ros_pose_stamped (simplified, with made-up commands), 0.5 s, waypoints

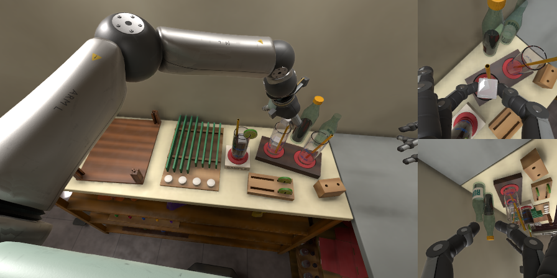R 603 -537 241, 35 60 -71, -87 50 -1, 23, tips 0 -21 145, 23 102 129, 0 20 147, -23 101 130. L 637 -191 222, 35 -36 -87, -74 -67 -1, 23, tips 0 22 145, 23 -87 141, 0 -19 146, -23 -87 141. Base. Head 8 52. Camera 130 5 721, 61 9 -79, 14 -99 0
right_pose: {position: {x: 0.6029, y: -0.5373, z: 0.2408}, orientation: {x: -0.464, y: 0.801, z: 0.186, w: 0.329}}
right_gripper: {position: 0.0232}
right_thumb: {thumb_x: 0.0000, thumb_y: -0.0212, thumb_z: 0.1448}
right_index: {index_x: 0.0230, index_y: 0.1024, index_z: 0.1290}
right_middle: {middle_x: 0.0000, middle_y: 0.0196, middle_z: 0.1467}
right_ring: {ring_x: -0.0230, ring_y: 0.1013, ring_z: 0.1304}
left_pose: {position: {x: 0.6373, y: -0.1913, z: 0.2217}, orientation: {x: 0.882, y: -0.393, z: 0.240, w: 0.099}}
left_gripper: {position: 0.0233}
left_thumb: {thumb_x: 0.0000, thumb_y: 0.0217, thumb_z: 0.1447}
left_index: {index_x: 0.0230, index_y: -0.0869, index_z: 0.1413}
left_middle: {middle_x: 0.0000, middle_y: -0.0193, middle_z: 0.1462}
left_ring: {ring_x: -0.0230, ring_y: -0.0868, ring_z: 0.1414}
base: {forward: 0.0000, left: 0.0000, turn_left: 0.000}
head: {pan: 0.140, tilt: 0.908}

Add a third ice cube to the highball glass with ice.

right_pose: {position: {x: 0.6028, y: -0.5367, z: 0.2412}, orientation: {x: -0.464, y: 0.802, z: 0.186, w: 0.329}}
right_gripper: {position: 0.0235}
right_thumb: {thumb_x: 0.0000, thumb_y: -0.0221, thumb_z: 0.1447}
right_index: {index_x: 0.0230, index_y: 0.1021, index_z: 0.1292}
right_middle: {middle_x: 0.0000, middle_y: 0.0206, middle_z: 0.1468}
right_ring: {ring_x: -0.0230, ring_y: 0.1029, ring_z: 0.1291}
left_pose: {position: {x: 0.6372, y: -0.1900, z: 0.2136}, orientation: {x: 0.882, y: -0.393, z: 0.239, w: 0.099}}
left_gripper: {position: 0.0088}
left_thumb: {thumb_x: 0.0000, thumb_y: 0.0125, thumb_z: 0.1411}
left_index: {index_x: 0.0230, index_y: -0.0869, index_z: 0.1414}
left_middle: {middle_x: 0.0000, middle_y: -0.0039, middle_z: 0.1409}
left_ring: {ring_x: -0.0230, ring_y: -0.0868, ring_z: 0.1415}
base: {forward: 0.0000, left: -0.0001, turn_left: 0.000}
head: {pan: 0.143, tilt: 0.907}
